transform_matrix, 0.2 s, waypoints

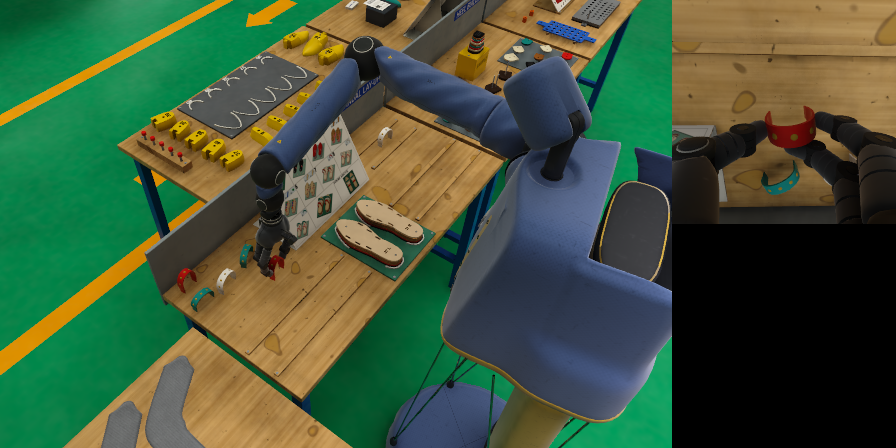R 710 44 105, 0 3 -100, 22 98 2, 33, tips 0 -29 175, 15 42 179, -15 11 172. Base. Camera 52 929 1484, 30 -59 -74, -89 -46 0
matrix: -0.976 0.220 -0.001 0.710 0.220 0.975 0.025 0.044 0.006 0.025 -1.000 0.105; gripper: 0.033; thumb: 0.000 -0.029 0.175; index: 0.015 0.042 0.179; middle: -0.015 0.011 0.172
base: 0.000 0.000 0.000

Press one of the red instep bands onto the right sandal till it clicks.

matrix: -0.972 0.237 -0.010 0.683 0.236 0.971 0.025 -0.003 0.016 0.022 -1.000 0.109; gripper: 0.018; thumb: 0.000 -0.007 0.168; index: 0.015 0.003 0.167; middle: -0.015 0.010 0.172
base: 0.000 0.000 -0.001
